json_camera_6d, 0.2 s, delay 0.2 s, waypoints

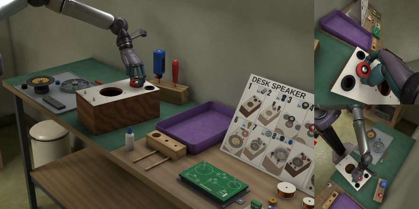R -86 -99 1767, 0 90 43, 52 37 -77, 48, tips 12 14 124, 24 77 125, 6 77 125, -10 43 56, -22 42 51. Base. Camera 821, 1 -90 -43
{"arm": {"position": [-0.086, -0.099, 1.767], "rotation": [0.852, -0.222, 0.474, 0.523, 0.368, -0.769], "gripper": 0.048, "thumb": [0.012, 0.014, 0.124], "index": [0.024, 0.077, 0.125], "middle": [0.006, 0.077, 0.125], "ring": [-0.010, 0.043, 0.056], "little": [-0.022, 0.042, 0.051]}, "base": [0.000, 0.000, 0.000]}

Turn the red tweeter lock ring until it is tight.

{"arm": {"position": [-0.087, -0.099, 1.769], "rotation": [0.904, -0.181, 0.387, 0.427, 0.391, -0.816], "gripper": 0.034, "thumb": [0.014, 0.018, 0.124], "index": [0.024, 0.076, 0.125], "middle": [0.007, 0.075, 0.125], "ring": [-0.010, 0.042, 0.056], "little": [-0.022, 0.042, 0.051]}, "base": [0.000, 0.000, -0.001]}
